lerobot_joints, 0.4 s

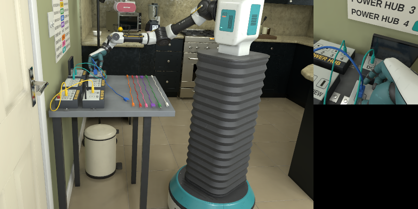R joints 19 53 63 69 -49 15, 501 -608 929, 27 40 -88, 83 -56 0, 17, tips 15 24 125, 15 70 125, 6 44 74, -10 41 66, -21 39 59. Torso joints 415. Base. Camera 1391 872 1338, -65 -68 -34, -73 68 6
{"j1.pos": 18.5, "j2.pos": 53.4, "j3.pos": 62.9, "j4.pos": 68.7, "j5.pos": -48.8, "j6.pos": 15.2, "grip.pos": 18, "thumb_x.pos": 15.3, "thumb_y.pos": 24.2, "thumb_z.pos": 124.7, "index_x.pos": 15.1, "index_y.pos": 69.7, "index_z.pos": 125.1, "middle_x.pos": 6.1, "middle_y.pos": 43.7, "middle_z.pos": 74.1, "ring_x.pos": -10.0, "ring_y.pos": 40.5, "ring_z.pos": 66.5, "little_x.pos": -21.0, "little_y.pos": 39.4, "little_z.pos": 59.3, "t1.pos": 415.4, "forward.pos": 0.0, "left.pos": 0.0, "turn_left.pos": 0.0}

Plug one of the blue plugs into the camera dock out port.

{"j1.pos": 19.1, "j2.pos": 52.2, "j3.pos": 62.3, "j4.pos": 67.0, "j5.pos": -48.9, "j6.pos": 14.9, "grip.pos": 18, "thumb_x.pos": 15.2, "thumb_y.pos": 24.4, "thumb_z.pos": 124.7, "index_x.pos": 15.0, "index_y.pos": 69.4, "index_z.pos": 125.1, "middle_x.pos": 5.7, "middle_y.pos": 44.1, "middle_z.pos": 73.6, "ring_x.pos": -10.1, "ring_y.pos": 40.6, "ring_z.pos": 66.5, "little_x.pos": -20.9, "little_y.pos": 39.5, "little_z.pos": 58.9, "t1.pos": 415.4, "forward.pos": 0.0, "left.pos": -0.2, "turn_left.pos": 0.0}
